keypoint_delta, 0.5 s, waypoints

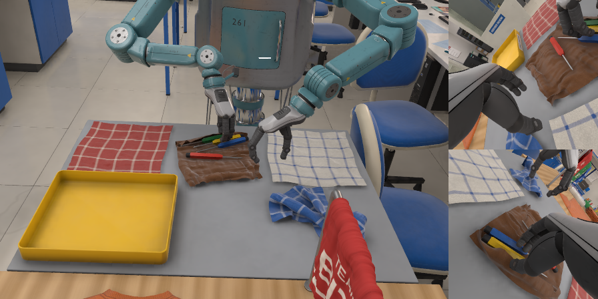R 29 652 1044, 0 100 0, 34 0 -94, 25, tips 15 26 125, 21 67 126, 4 67 126. L 145 602 867, -2 99 -15, 97 6 25, 61, tips 15 -9 124, 21 -85 125, 4 -85 125. Base. Camera 685, 3 56 83, 100 -5 0

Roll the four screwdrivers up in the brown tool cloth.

R509488485495500502507500497t500499500 L500500500504500501496500499t500500500i500500500m500500500 B500500500
